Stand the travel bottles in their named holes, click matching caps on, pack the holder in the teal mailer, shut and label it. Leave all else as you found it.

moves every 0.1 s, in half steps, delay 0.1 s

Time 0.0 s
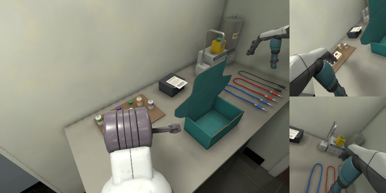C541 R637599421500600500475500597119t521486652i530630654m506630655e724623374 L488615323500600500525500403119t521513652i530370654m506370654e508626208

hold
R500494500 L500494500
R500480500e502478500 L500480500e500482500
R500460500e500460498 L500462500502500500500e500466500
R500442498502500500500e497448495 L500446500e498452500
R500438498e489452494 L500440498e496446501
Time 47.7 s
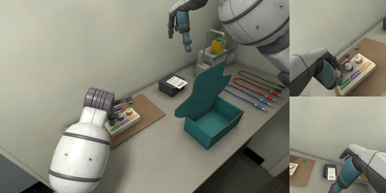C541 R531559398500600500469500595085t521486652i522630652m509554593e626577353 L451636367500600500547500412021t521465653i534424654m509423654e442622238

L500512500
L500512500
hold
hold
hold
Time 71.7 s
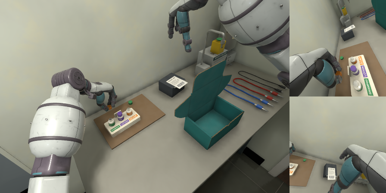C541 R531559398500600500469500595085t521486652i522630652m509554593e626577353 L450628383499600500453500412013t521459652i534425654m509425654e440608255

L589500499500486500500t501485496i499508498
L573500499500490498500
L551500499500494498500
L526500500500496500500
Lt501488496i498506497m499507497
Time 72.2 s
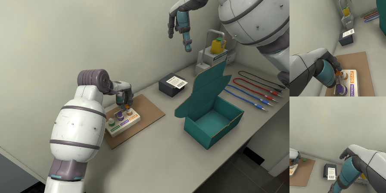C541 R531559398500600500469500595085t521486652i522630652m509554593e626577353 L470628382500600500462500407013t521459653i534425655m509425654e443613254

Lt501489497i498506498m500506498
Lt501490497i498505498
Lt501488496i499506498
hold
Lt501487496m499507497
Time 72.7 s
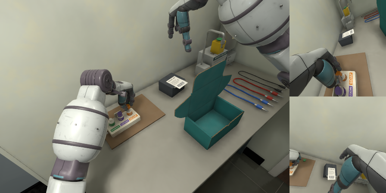C541 R531559398500600500469500595085t521486652i522630652m509554593e626577353 L471628382499600500463500407014t521460653i533425654m509425654e443614254

Lt501486496i499507498
Lt501484495i498508497m499508496
hold
hold
hold
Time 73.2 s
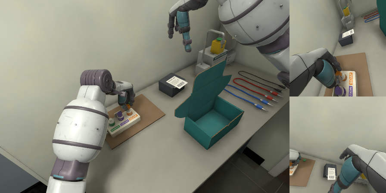C541 R531559398500600500469500595085t521486652i522630652m509554593e626577353 L471628382499600500463500407013t521459652i533425654m509426654e443614254

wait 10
L500504500
L500510500
L500514500
L500514500
L502512502
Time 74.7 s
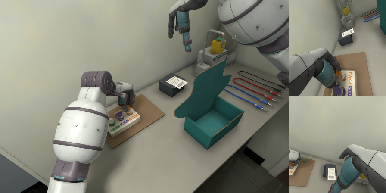C541 R531559398500600500469500595085t521486652i522630652m509554593e626577353 L471630382499600500463500407013t521459652i533425654m508426654e444614254

L502510502
L500506500
hold
L500500500
hold
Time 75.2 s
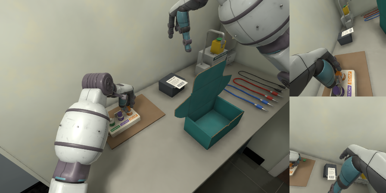C541 R531559398500600500469500595085t521486652i522630652m509554593e626577353 L471632382499600500463500407013t521459652i533425654m508426654e444615254

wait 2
L500508500t501480494i499510497m500509496
L500516500t502470489i498515495m499514494
L500520500t502469488
L498520500t503469488i497515495m499516493
L498528500
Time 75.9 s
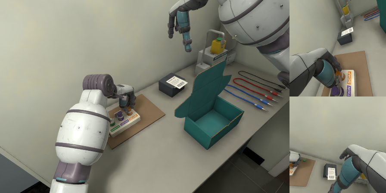C541 R531559397500600500469500595085t521486652i522630652m509554593e626577353 L472633382500600500463500407012t521458652i534426654m508426654e444616253

L498532500
L498532500t505469487
hold
hold
hold
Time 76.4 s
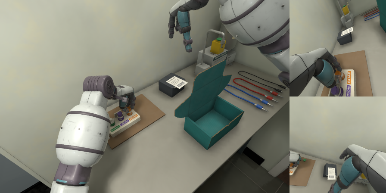C541 R531559397500600500469500595085t521486652i522630652m509554593e626577353 L471634382499600501463501407011t521458652i534427654m508426653e444616253

hold
hold
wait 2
L500510500
L500492500t503477492i498511496m500512495
L498492502t501492498i499504499m500504499
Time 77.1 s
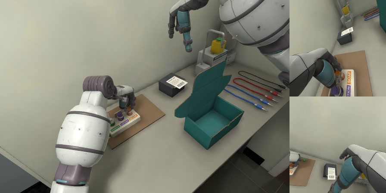C541 R531559397500600500469500595085t521486652i522630652m509554593e626577353 L472633382499600501463501407011t521457652i534426654m508425654e444616253

L498494502t499500500i499500500m500500499
Lt500500499i500499500
Lt500500499m500500499
Li500500499m500499500
Lt500502500i500498500m500497500
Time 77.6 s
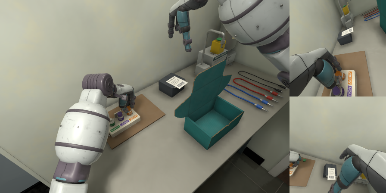C541 R531559397500600500469500595085t521486652i522630652m509554593e626576353 L471632382499600500463500407016t521460652i534424655m508424654e444615254

Lt500506501i499492500m500493501
Lt500507501i499491500m501492501
Lt500504501i500495500m501496500
L500496500i500499500
L500480502
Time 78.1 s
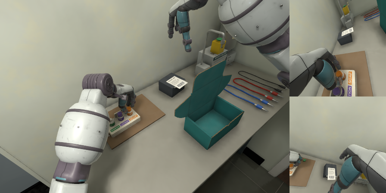C541 R531559398500600500469500595085t521486652i522630652m509554593e626577353 L471632382499600500463500407030t521467653i534416654m508416654e444615254

L501462506t500502500i500499500m500499500
L499464522t500504500i500497500m500496500
L498486540i500497500
L497518562
L497544576
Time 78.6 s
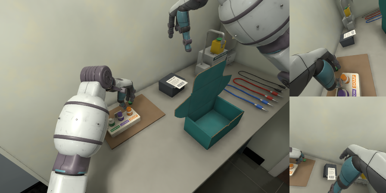C541 R531559397500600500469500595085t521486652i522630652m509554593e626576353 L471626386500600500463500407036t521470653i534414654m509413654e445612259

L494556584
L494558582
L496544566
L497532546
L498516524
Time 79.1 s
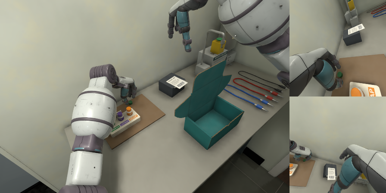C541 R531559398500600500469500595085t521486652i522630652m509554593e626577353 L470638405500600499463499407037t521471653i534413654m509412654e455610273

hold
hold
hold
hold
hold
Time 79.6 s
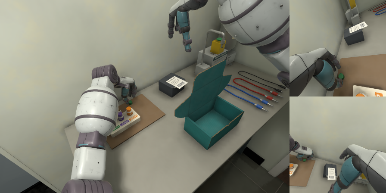C541 R531559398500600500469500595085t521486652i522630652m509554593e626577353 L470640408500600500463500407037t521471653i534413654m509412654e457610275

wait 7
L498514498
L497526495
L497534495
L498528498
L500518500
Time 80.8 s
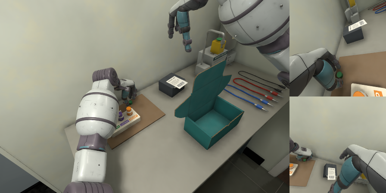C541 R531559398500600500469500595085t521486652i522630652m509554593e626577353 L470644407500600500463500407037t521471653i534413654m509412654e457612274

hold
hold
Lt500497500i500501500m500501500
Lt500494500i500504500m500504500
Lt500491500i500508500m500508500
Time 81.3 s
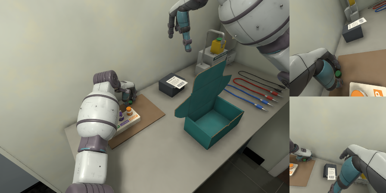C541 R531559398500600500469500595085t521486652i522630652m509554593e626577353 L470646407500600500463500407035t521469653i534414654m509413654e457612274

Lt500490500i500510500m500510500
Lt500496500i500504500m500506500
Lt500496500i500504500m500504500
Lt501498499i500501500m501500500
Lt501491497i499504499m500503499
